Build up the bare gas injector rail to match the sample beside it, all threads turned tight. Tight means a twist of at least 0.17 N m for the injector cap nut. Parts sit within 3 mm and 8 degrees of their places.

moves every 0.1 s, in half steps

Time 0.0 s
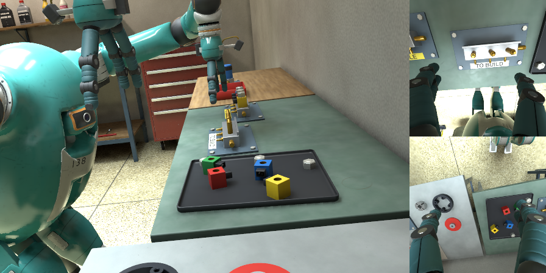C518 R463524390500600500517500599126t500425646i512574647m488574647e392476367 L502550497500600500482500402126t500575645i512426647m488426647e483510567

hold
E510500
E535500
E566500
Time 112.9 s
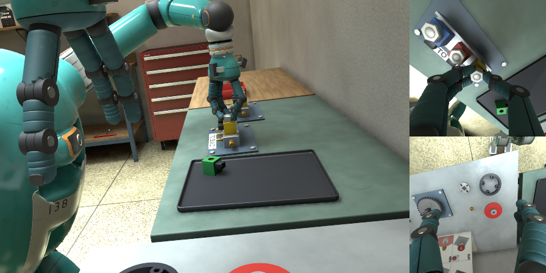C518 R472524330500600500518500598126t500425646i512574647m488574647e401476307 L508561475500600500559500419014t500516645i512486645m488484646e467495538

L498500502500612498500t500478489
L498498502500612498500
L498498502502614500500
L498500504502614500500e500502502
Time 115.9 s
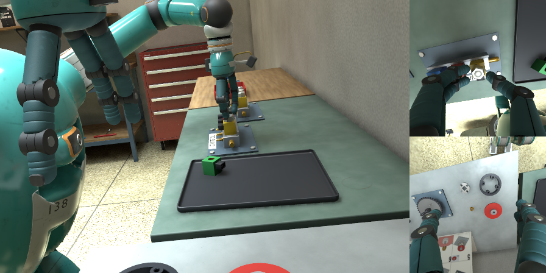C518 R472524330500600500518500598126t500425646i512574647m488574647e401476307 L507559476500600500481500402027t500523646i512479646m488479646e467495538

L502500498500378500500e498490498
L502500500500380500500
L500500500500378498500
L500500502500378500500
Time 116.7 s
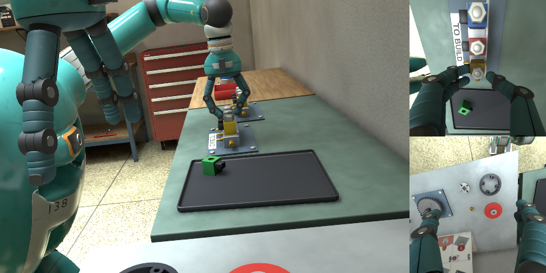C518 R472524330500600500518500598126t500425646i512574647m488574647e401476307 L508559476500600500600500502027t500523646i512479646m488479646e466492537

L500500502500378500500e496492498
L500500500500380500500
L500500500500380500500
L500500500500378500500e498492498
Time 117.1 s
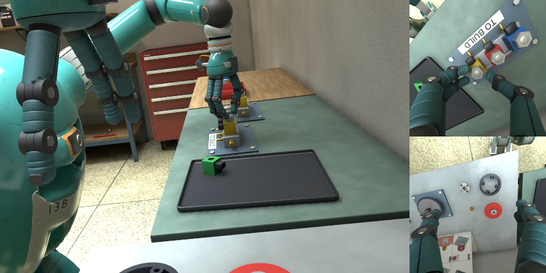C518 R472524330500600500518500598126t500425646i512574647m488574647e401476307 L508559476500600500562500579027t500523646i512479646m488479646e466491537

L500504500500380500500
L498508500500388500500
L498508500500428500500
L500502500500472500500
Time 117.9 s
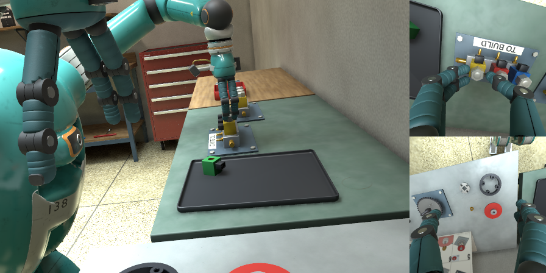C518 R472524330500600500518500598126t500425646i512574647m488574647e401476307 L508560476500600500490500599026t500522646i512479646m488479646e466491537

L500506500500502500500t500495500i500504500m500504500
L500502500500506500500t500495500i500506500m500506500
L500500500500512500500t500493498i500506498m500506498
L500500500500518500500t500484493i500512495m500512495
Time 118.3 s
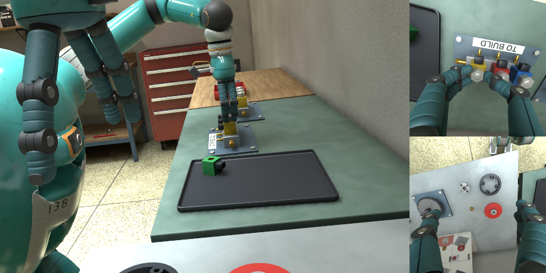C518 R472524330500600500518500598126t500425646i512574647m488574647e401476307 L507561476500600500494500600017t500518646i512484647m488483647e466491537

L500500500500536500500t500477488i500516492m500517492e498496500
L502500500500558500500t500480490i500513495m500515494
L502498500500586500500t500479490i500514495m500517493
L500498498500604500500t500478490i500515495m500518493
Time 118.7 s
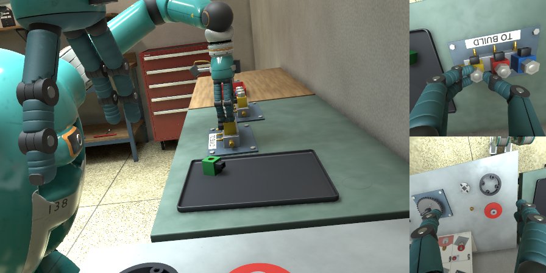C518 R472524330500600500518500598126t500425646i512574647m488574647e401476307 L508561476500600500535500594014t500516645i512486646m488484646e466491537

L500498498500614500500t500478489i500516494e500502502
L500498498500616500500
L500498498500616500500i500514494
L500498500500616500500t500479490m500517493
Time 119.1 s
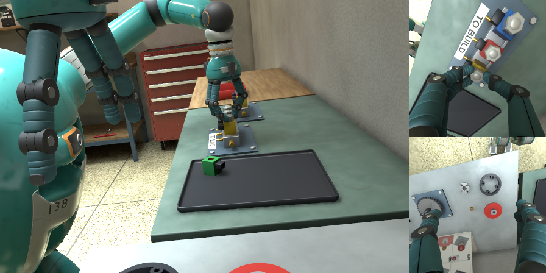C518 R472524330500600500518500598126t500425646i512574647m488574647e401476307 L508561476500600500593500536014t500516645i512486646m488484646e466493537

L498500500500616500500e500502502
L498500500500616500500
L498498500500616500500t500480491i500513495m500516494
L498498500500616500500
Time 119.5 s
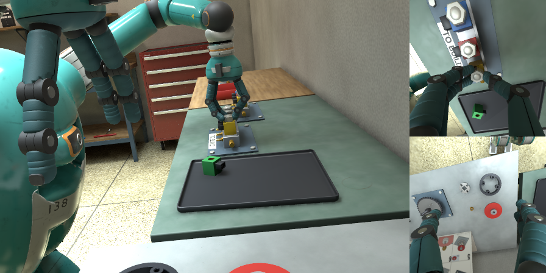C518 R472524330500600500518500598126t500425646i512574647m488574647e401476307 L508561476500600500589500454014t500516645i512486646m488484646e467494538

L498500500500616500500e500504502
L498500500500616500500
L498498502500616500500i500512496
L498498502500616500500t500481491m500515494e498502504
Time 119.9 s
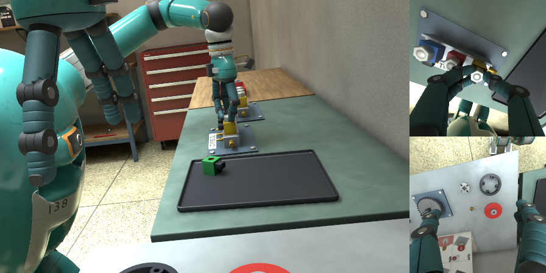C518 R472524330500600500518500598126t500425646i512574647m488574647e401476307 L508561475500600500523500403014t500516645i512486646m488484646e467495538

L498500502500614500500
L498500502500614500500i500511495
L498498502500604500500
L498498504500592500500t500482492i500510496m500514494e498500502
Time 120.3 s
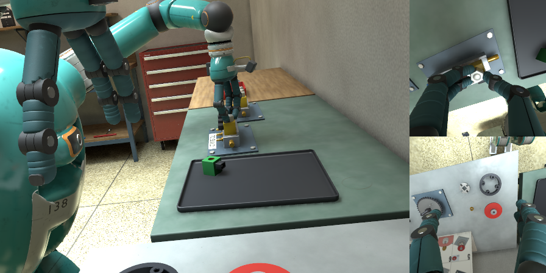C518 R472524330500600500518500598126t500425646i512574647m488574647e401476307 L507561475500600500446500416014t500516645i512486646m488484646e467497538

L500498504500580500500
L500498502500570500500
L500498502500560500500
L500500506502550500500
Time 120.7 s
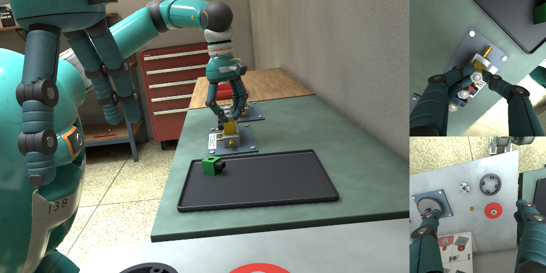C518 R472524330500600500518500598126t500425646i512574647m488574647e401476307 L507561475500600500411500454013t500516645i512487646m488484646e467497538

L498500506500530500500
hold
L500500506
L500500506502500500500
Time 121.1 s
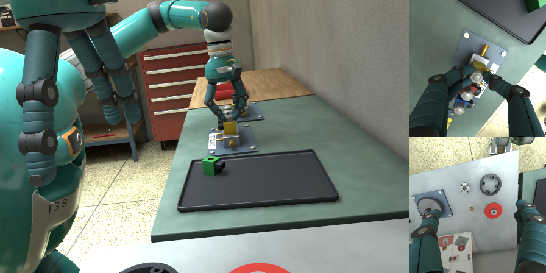C518 R472524330500600500518500598126t500425646i512574647m488574647e401476307 L507561475500600499406500466014t500516645i512487646m488484646e467497539

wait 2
L500498506t500486494i500507498m500511496
Lt500495498i500502499m500504499
L500496506t500501500i500499500m500499500
L500492506t500502500i500498500m500498500
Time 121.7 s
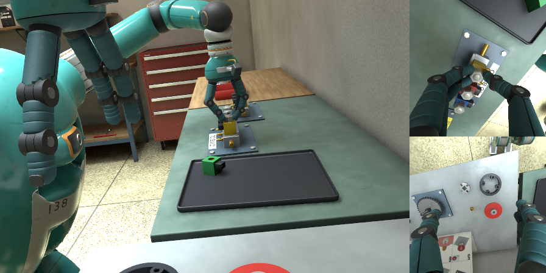C518 R472524330500600500518500598126t500425646i512574647m488574647e401476307 L507561475500600500406500466016t500518645i512486646m488483646e467497539

L500472506t500502500i500497500m500497500
L498450502500494500500t500503500i500497500m500496500e490482499
L486428499500468500500t500511500i500487500m500488500e484474501
L470416500500440500500t500516500i500482500m500484500
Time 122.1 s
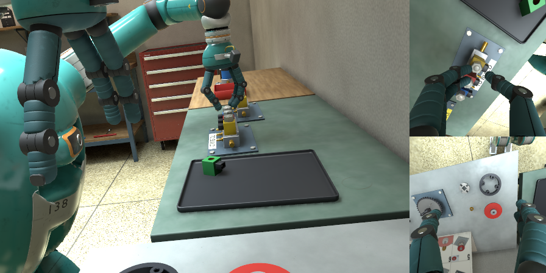C518 R472524330500600500518500598126t500425646i512574647m488574647e401476307 L506551476500600500409500457027t500523646i512480646m488478646e465494539

L458428501500416500500
L452452502500402500500t500508500i500491500m500492500
L450466502500398502500
L452472502500402502500e475488512
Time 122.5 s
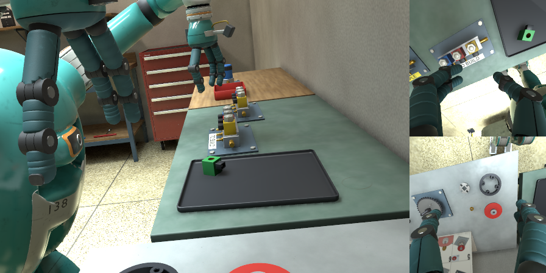C518 R472524330500600500518500598126t500425646i512574647m488574647e401476307 L496539476500600500456500410054t500536646i512466646m488465647e461491541

L460478501500418500500
L472484500500442500500
L486492501500468502500
hold
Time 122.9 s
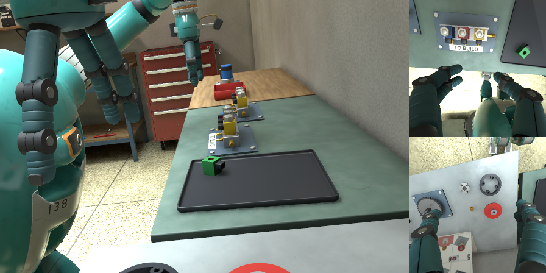C518 R472524330500600500518500598126t500425646i512574647m488574647e401476307 L490536476500600500499500400054t500536646i512465646m488465647e457490543

L500500500500498500500
hold
hold
hold
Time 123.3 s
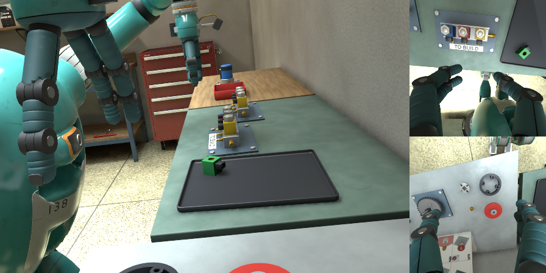C518 R472524330500600500518500598126t500425646i512574647m488574647e401476307 L490536476500600500500500400054t500536646i512465646m488465647e457490543

hold
hold
hold
hold
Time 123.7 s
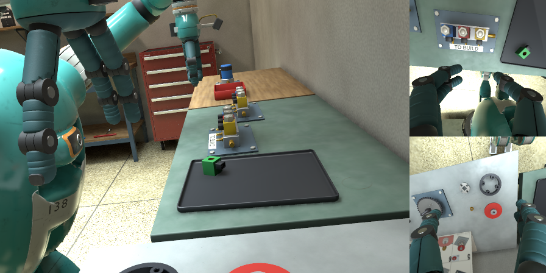C518 R472524330500600500518500598126t500425646i512574647m488574647e401476307 L490536476500600500500500400054t500536646i512465646m488465647e457490543

hold
hold
hold
hold
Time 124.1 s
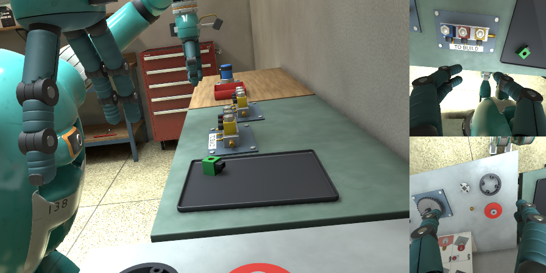C518 R472524330500600500518500598126t500425646i512574647m488574647e401476307 L490536476500600500500500400054t500536646i512465646m488465647e457490543

done
